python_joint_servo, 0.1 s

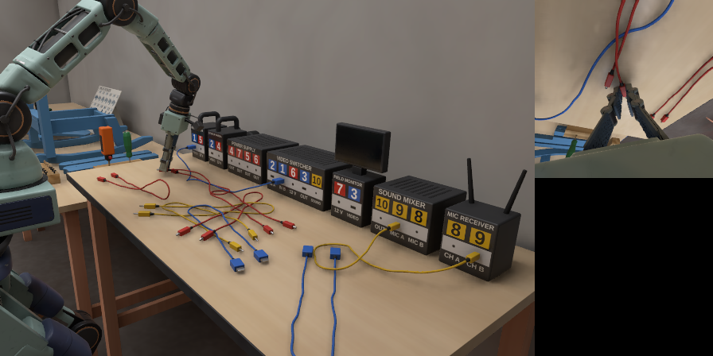R joints -5 44 19 89 3 56 -117, 495 234 35, -22 22 -95, -71 -71 0, 11. Torso joints 316. Base. Camera -68 -1044 415, 58 76 -30, 79 -61 0
arm.servo_j([-0.089, 0.775, 0.334, 1.556, 0.058, 0.973, -2.043])
arm.gripper.move(0.011)
torso.move(0.316)
base.move(0.000, 0.000, 0.000)

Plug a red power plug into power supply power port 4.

arm.servo_j([-0.076, 0.709, 0.336, 1.556, 0.084, 1.021, -1.990])
arm.gripper.move(0.000)
